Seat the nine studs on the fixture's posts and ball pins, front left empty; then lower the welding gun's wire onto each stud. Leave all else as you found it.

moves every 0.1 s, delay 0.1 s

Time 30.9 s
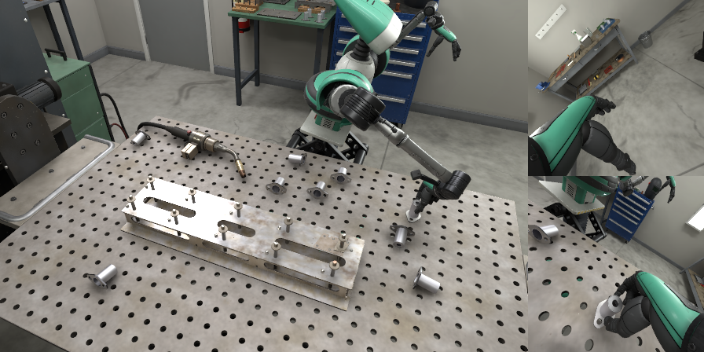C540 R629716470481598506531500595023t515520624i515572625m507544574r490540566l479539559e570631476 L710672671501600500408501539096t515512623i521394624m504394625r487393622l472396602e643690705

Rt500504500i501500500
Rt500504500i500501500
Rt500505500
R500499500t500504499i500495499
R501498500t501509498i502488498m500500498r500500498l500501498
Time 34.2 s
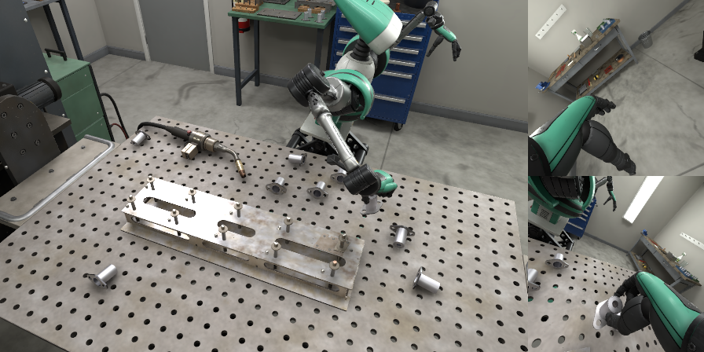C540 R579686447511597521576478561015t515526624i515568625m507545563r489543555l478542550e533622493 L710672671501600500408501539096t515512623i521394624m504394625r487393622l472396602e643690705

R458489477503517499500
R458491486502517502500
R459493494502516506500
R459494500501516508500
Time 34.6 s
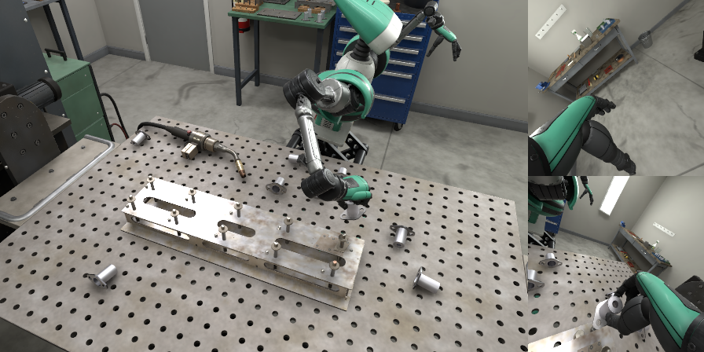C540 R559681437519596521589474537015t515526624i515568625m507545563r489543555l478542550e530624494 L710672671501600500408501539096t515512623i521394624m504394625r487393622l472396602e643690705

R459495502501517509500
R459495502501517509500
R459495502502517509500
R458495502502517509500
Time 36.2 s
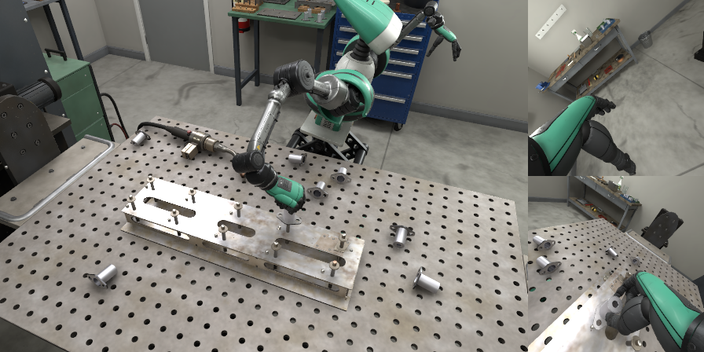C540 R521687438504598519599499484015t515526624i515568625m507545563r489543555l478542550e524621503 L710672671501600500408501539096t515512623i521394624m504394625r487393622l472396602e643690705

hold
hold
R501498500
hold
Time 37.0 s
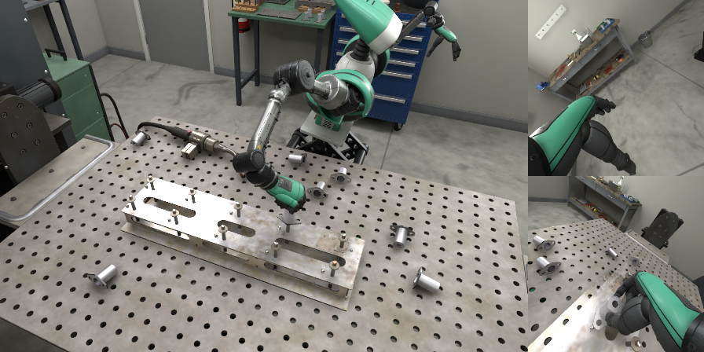C540 R521686438504598519599499484015t515526624i515568625m507545563r489543555l478542550e524621503 L710672671501600500408501539096t515512623i521394624m504394625r487393622l472396602e643690705

R498507502
R499510501499500499500
R500514501
R500516501
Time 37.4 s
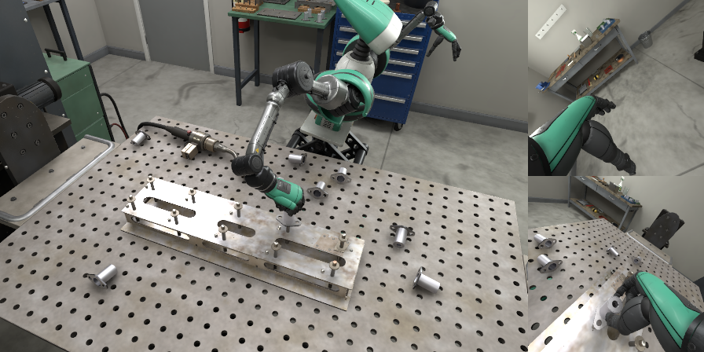C540 R520690439505598519599498484015t515526624i515568625m507545563r489543555l478542550e523622503 L710672671501600500408501539096t515512623i521394624m504394625r487393622l472396602e643690705

R501517500
R501515500
R500509500
hold
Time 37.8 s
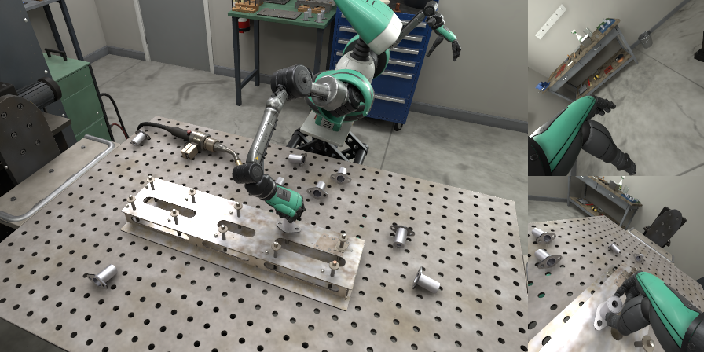C540 R521697439505598519599498484015t515526624i515568625m507545563r489543555l478542550e522624502 L710672671501600500408501539096t515512623i521394624m504394625r487393622l472396602e643690705

hold
hold
hold
R500500500499500501500
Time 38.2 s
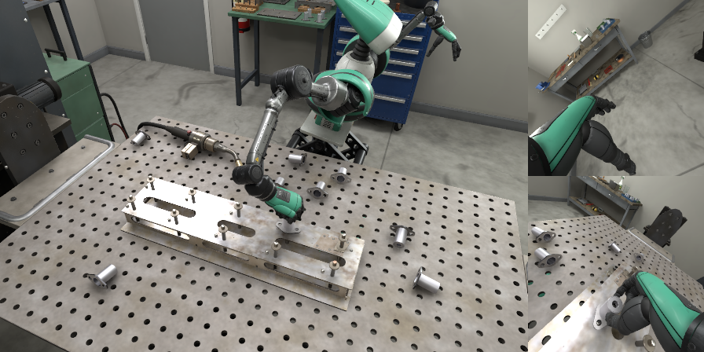C540 R520697439505598519599498484015t515526624i515568625m507545563r489543555l478542550e522625502 L710672671501600500408501539096t515512623i521394624m504394625r487393622l472396602e643690705

R500502500499501501500
R500503500
R500505501
R500507500
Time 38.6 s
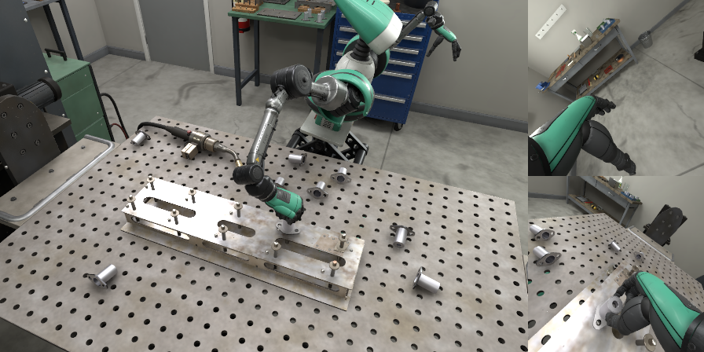C540 R520698439504598518599499483015t515526624i515568625m507545563r489543555l478542550e522624502 L710672671501600500408501539096t515512623i521394624m504394625r487393622l472396602e643690705

R500507500
R500505500
hold
hold
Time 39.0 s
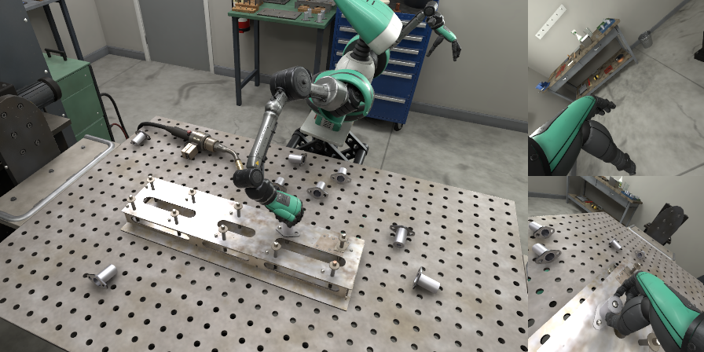C540 R520701439505598518599498483015t515526624i515568625m507545563r489543555l478542550e522625502 L710672671501600500408501539096t515512623i521394624m504394625r487393622l472396602e643690705

Rt501513497i501487497
Rt500504499i500496499
Rt500499500i500501500
R500499500t500499500i501501500
Rt500498500i500502500
R500497500t500498500i500502500
R500491500t500494500i500505500m500499502r500499501l500499501
R500484500t500491500i500508500m500499505r500499502l501497503
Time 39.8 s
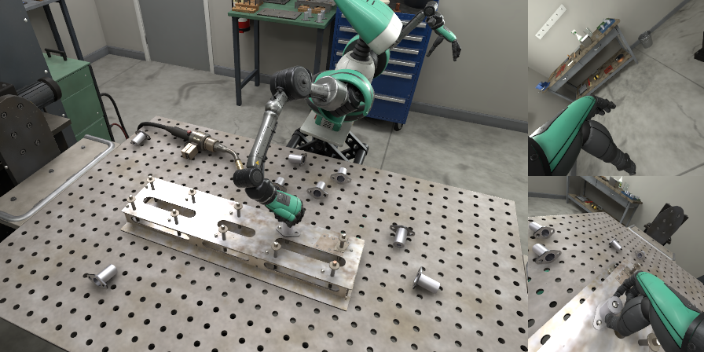C540 R520701439505598518599498483020t515523624i515571625m507545563r489543555l478542550e522625502 L710672671501600500408501539096t515512623i521394624m504394625r487393622l472396602e643690705

R500476500m500498507r500498506l500499504
R500472500m499499507r500499504l501499506
R500473500m499500506r500499506l501499505
R500479500r500499505l501499504
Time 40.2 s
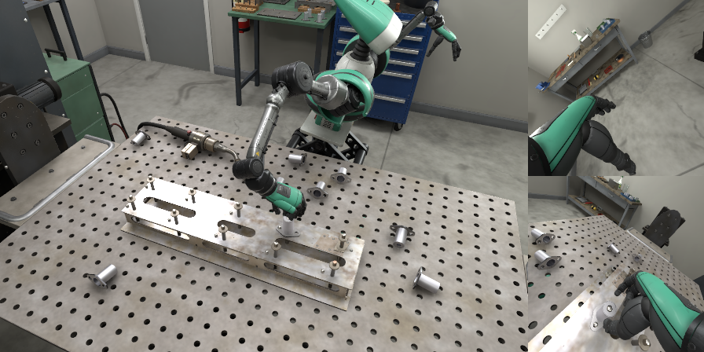C540 R520692439504598517599499483031t515515624i515579625m507543570r490541560l478540555e523622503 L710672671501600500408501539096t515512623i521394624m504394625r487393622l472396602e643690705

R499488500
Rm500500501l500500502
Rr500500501
hold
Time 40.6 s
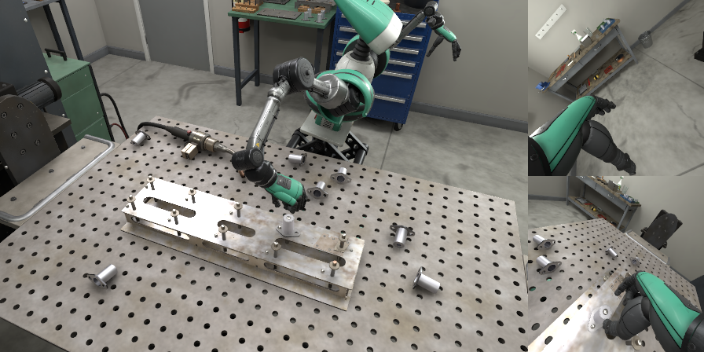C540 R520686439504598518599499483032t515514624i515579625m506543574r490540565l478539559e524620504 L710672671501600500408501539096t515512623i521394624m504394625r487393622l472396602e643690705

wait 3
R501499498498498501500
R502497496496494503500
R504495493494489504500
R506494491492484506500
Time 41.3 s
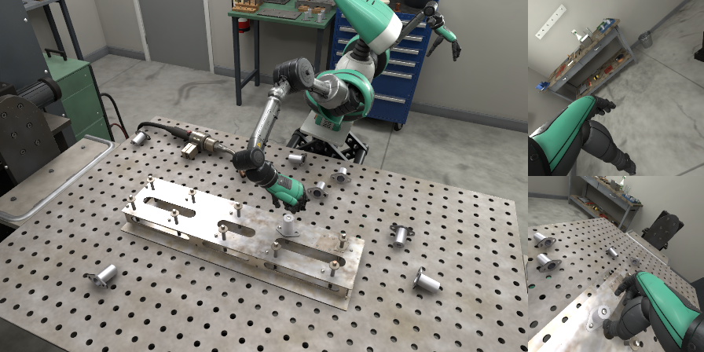C540 R520686438502599515599500487032t515514624i515579625m506543574r490540566l478539560e524620504 L710672671501600500408501539096t515512623i521394624m504394625r487393622l472396602e643690705

R508492487489479508500
R510490483487474509500
R512488480486469510500e516493491
R516487477486464511500e520492489
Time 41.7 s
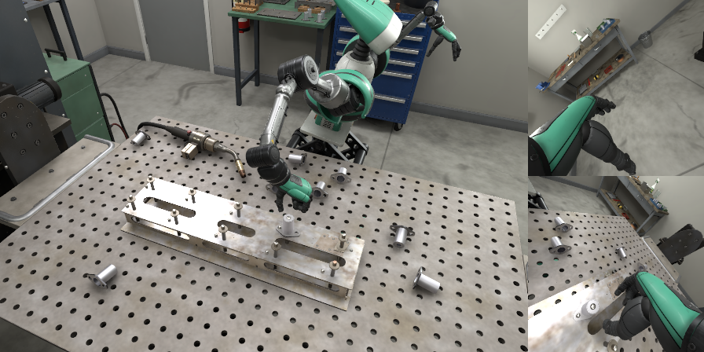C540 R523683432489599499598510515032t515514624i515579625m506543574r490540566l478539560e528618502 L710672671501600500408501539096t515512623i521394624m504394625r487393622l472396602e643690705

R520485474485460512500e522492489
R525484472486456513500e522492489
R530483470487452513500e524493488
R535483468488449513500e526494488
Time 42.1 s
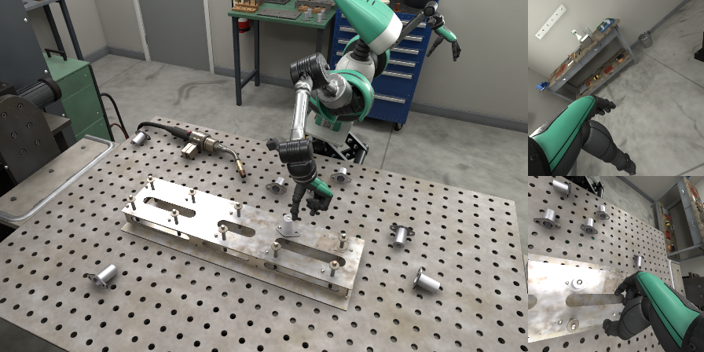C540 R531677421481594470573533560032t515514624i515579625m506543574r490540566l478539560e536615498 L710672671501600500408501539096t515512623i521394624m504394625r487393622l472396602e643690705

R541485468489446513500e528496488
R546486469492443514500
R551488471494442515500
R555491474497441515500
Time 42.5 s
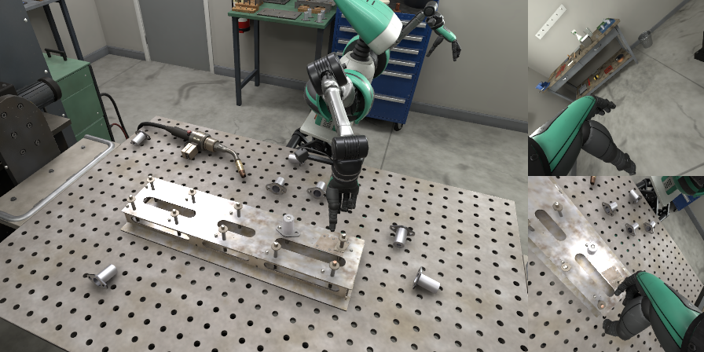C540 R547670407497585448506553585032t515514624i515579625m506543574r490540566l478539560e548613492 L710672671501600500408501539096t515512623i521394624m504394625r487393622l472396602e643690705

R558494478499441515500
R559497482501442516500
R559499486503443516500e527505490
R558502490505445517500e524508490
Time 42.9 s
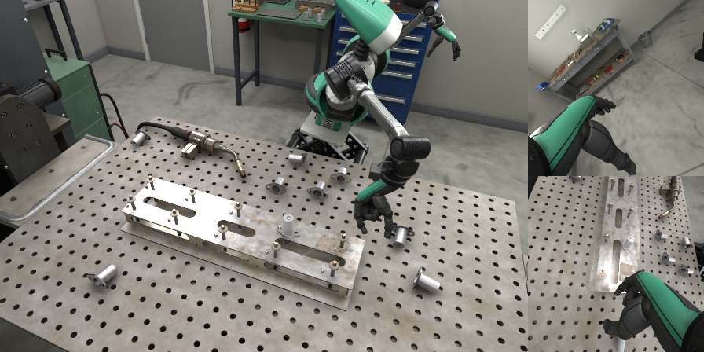C540 R572668398521586454431546556032t515514624i515579625m506543574r490540566l478539560e560614487 L710672671501600500408501539096t515512623i521394624m504394625r487393622l472396602e643690705

R555505493507447517500e523509490
R551507496507450517500e522508492
R546509498508454516500e520510493
R542510500508457516500e518511493
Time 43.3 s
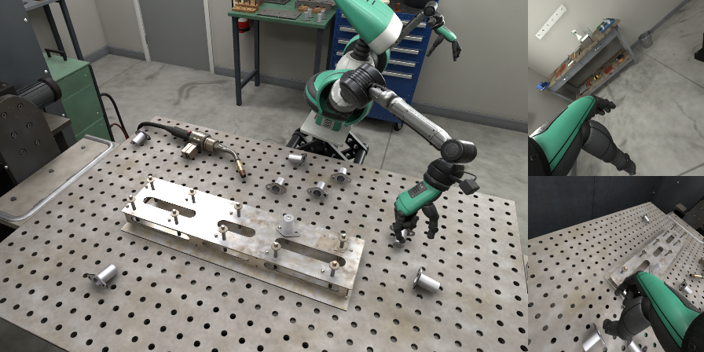C540 R595670396523595481403522493032t515514624i515579625m506543574r490540566l478539560e570617483 L711672671501600500408501539096t515512623i521394624m504394625r487393622l472396602e643690705

R537509501508461515500e516510494
R532508502507465514500e514508495
R527508502507470513500e513510495
R523508502506474512500e510509496
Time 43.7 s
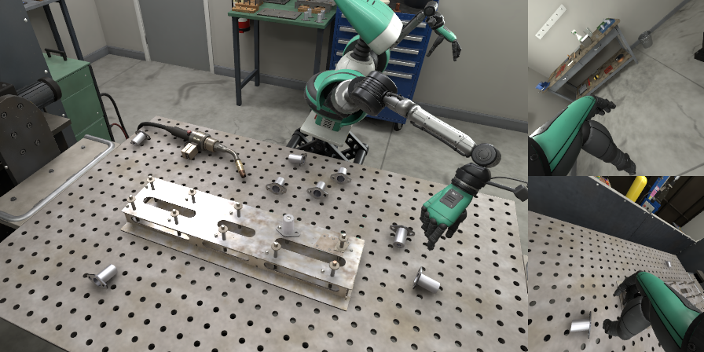C540 R610674397506600502419506442032t515514624i515579625m506543574r490540566l478539560e578622481 L711672671501600500408501539096t515512623i521394624m504394625r487393622l472396602e643690705

R518507502505478510500e508508496
R514505502504482508500e505505498
R510505501503486507500e504506497
R508502501502491504500
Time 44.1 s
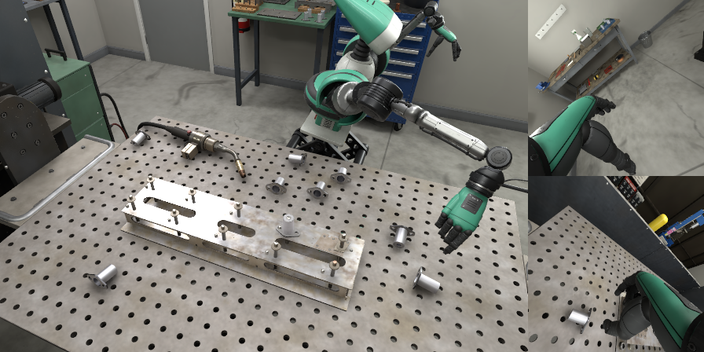C540 R618677398487599510443500418032t515514624i515579625m506543574r490540566l478539560e582626479 L711672671501600500408501539096t515512623i521394624m504394625r487393622l472396602e643690705

R504502500501495502500
R501500500
hold
hold
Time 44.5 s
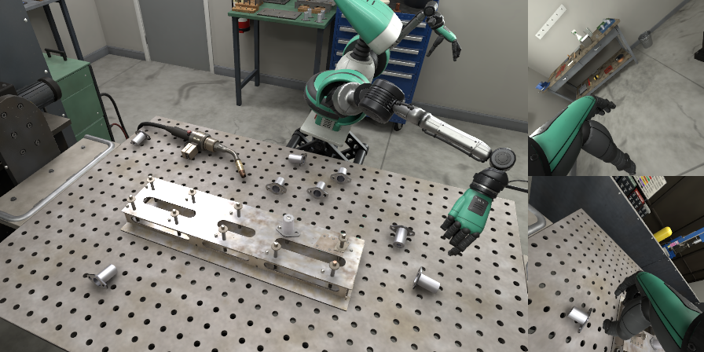C540 R619678398483598510449500414032t515514624i515579625m506543574r490540566l478539560e583626479 L710672671501600500408501539096t515512623i521394624m504394625r487393622l472396602e643690705

hold
R500511500
R500524500
R500538500
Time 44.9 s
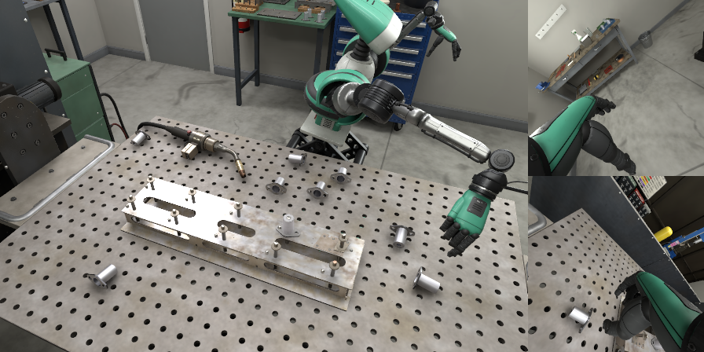C540 R619681398483598510449500414032t515514624i515579625m506543574r490540566l478539560e582626479 L710672671501600500408501539096t515512623i521394624m504394625r487393622l472396602e643690705

R500545500
R499550500
R500547501
R500539501
